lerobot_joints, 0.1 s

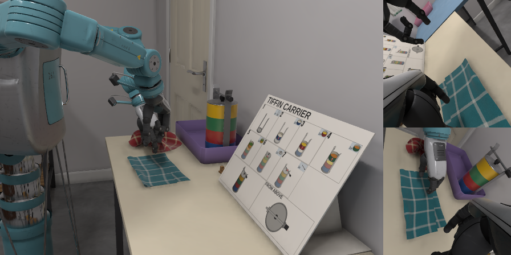R joints 113 59 -121 113 92 -46 -2, 449 -240 937, -13 -16 -98, 59 78 -21, 24, tips 15 20 124, 15 74 125, 7 43 74. L joints 94 10 -116 99 50 -41 46, 439 -60 854, 8 11 -99, -46 89 6, 32, tips 15 -14 125, 15 -79 125, 6 -43 74. Torso joints 309. Base. Camera 436 -1185 1232, 12 96 -27, 99 -12 2
{"right_j1.pos": 112.9, "right_j2.pos": 59.1, "right_j3.pos": -121.3, "right_j4.pos": 112.9, "right_j5.pos": 91.8, "right_j6.pos": -45.6, "right_j7.pos": -1.6, "right_grip.pos": 25, "right_thumb_x.pos": 15.1, "right_thumb_y.pos": 19.6, "right_thumb_z.pos": 124.2, "right_index_x.pos": 15.3, "right_index_y.pos": 74.1, "right_index_z.pos": 125.3, "right_middle_x.pos": 6.7, "right_middle_y.pos": 43.2, "right_middle_z.pos": 73.7, "left_j1.pos": 94.0, "left_j2.pos": 10.2, "left_j3.pos": -115.8, "left_j4.pos": 99.0, "left_j5.pos": 49.8, "left_j6.pos": -41.3, "left_j7.pos": 46.4, "left_grip.pos": 33, "left_thumb_x.pos": 14.8, "left_thumb_y.pos": -14.1, "left_thumb_z.pos": 124.7, "left_index_x.pos": 15.3, "left_index_y.pos": -79.2, "left_index_z.pos": 125.5, "left_middle_x.pos": 5.9, "left_middle_y.pos": -43.4, "left_middle_z.pos": 74.1, "t1.pos": 308.8, "forward.pos": 0.0, "left.pos": 0.0, "turn_left.pos": 0.0}

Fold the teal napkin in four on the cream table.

{"right_j1.pos": 113.0, "right_j2.pos": 59.1, "right_j3.pos": -121.3, "right_j4.pos": 113.0, "right_j5.pos": 91.6, "right_j6.pos": -45.7, "right_j7.pos": -1.2, "right_grip.pos": 25, "right_thumb_x.pos": 14.9, "right_thumb_y.pos": 20.2, "right_thumb_z.pos": 124.2, "right_index_x.pos": 15.3, "right_index_y.pos": 73.4, "right_index_z.pos": 125.3, "right_middle_x.pos": 6.6, "right_middle_y.pos": 43.6, "right_middle_z.pos": 73.2, "left_j1.pos": 91.4, "left_j2.pos": 8.2, "left_j3.pos": -117.3, "left_j4.pos": 91.1, "left_j5.pos": 57.2, "left_j6.pos": -31.1, "left_j7.pos": 32.0, "left_grip.pos": 34, "left_thumb_x.pos": 14.9, "left_thumb_y.pos": -13.9, "left_thumb_z.pos": 124.7, "left_index_x.pos": 14.5, "left_index_y.pos": -79.1, "left_index_z.pos": 125.4, "left_middle_x.pos": 6.0, "left_middle_y.pos": -43.4, "left_middle_z.pos": 73.5, "t1.pos": 308.3, "forward.pos": 0.1, "left.pos": -0.3, "turn_left.pos": 0.0}
